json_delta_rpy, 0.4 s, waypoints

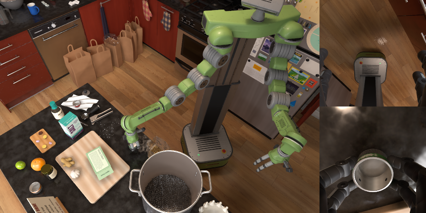R 309 -722 35, 0 0 -100, 95 31 0, 40, tips 19 -28 145, 18 28 146, -18 27 146, -18 -27 146. L 636 -18 221, 0 0 -100, 0 -100 0, 126, tips 18 74 147, 18 -74 147, -18 -74 147, -18 74 147. Base. Camera 1003 -684 1324, -60 11 -79, 16 99 2

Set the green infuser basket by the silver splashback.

{"right": {"position": {"x": -0.6, "y": 0.7, "z": 15.3}, "rotation": {"roll": -0.1, "pitch": 0.3, "yaw": 0.1}, "grip": 0.20, "thumb": {"thumb_x": -0.6, "thumb_y": 26.0, "thumb_z": -10.2}, "index": {"index_x": 0.0, "index_y": -37.4, "index_z": -16.7}, "middle": {"middle_x": 0.0, "middle_y": -36.6, "middle_z": -16.5}, "ring": {"ring_x": 0.0, "ring_y": 36.7, "ring_z": -16.5}}, "left": {"position": {"x": -0.3, "y": 0.3, "z": -0.2}}}
